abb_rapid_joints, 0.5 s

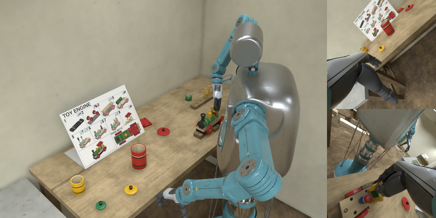R joints -5 118 -50 125 -21 34 47, 185 -377 135, 0 0 -100, -4 100 0, 6, tips 14 36 124, 21 59 126, 4 55 126. L joints 45 103 -87 131 36 -14 36, 285 376 108, 1 0 -100, -89 45 -1, 96, tips 15 12 123, 21 -106 124, 4 -106 125. Torso joints 382. Base. Camera 119 1194 1092, 20 -82 -53, -97 -23 -1
T_ROB_R: MoveAbsJ [-4.6,117.8,-49.5,125.4,-20.7,33.5,47.4], vmax, fine, tool0;
T_ROB_R: g_MoveTo 5.7;
T_ROB_R: Set_thumb [14.0,36.1,124.0];
T_ROB_R: Set_index [21.2,58.6,125.7];
T_ROB_R: Set_middle [3.6,54.9,125.5];
T_ROB_L: MoveAbsJ [44.8,103.0,-87.5,130.8,35.8,-14.2,36.1], vmax, fine, tool0;
T_ROB_L: g_MoveTo 96.0;
T_ROB_L: Set_thumb [15.2,12.0,123.1];
T_ROB_L: Set_index [21.2,-105.7,124.2];
T_ROB_L: Set_middle [4.1,-106.2,125.3];
Set_torso [381.8];
Set_base [0.0,0.0,0.0];

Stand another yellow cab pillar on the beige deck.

T_ROB_R: MoveAbsJ [-4.9,116.0,-49.4,122.9,-20.4,36.3,46.9], vmax, fine, tool0;
T_ROB_R: g_MoveTo 0.0;
T_ROB_R: Set_thumb [15.8,43.5,121.9];
T_ROB_R: Set_index [20.6,52.5,123.7];
T_ROB_R: Set_middle [3.6,54.8,125.6];
T_ROB_L: MoveAbsJ [44.8,103.0,-87.5,130.8,35.7,-14.3,36.1], vmax, fine, tool0;
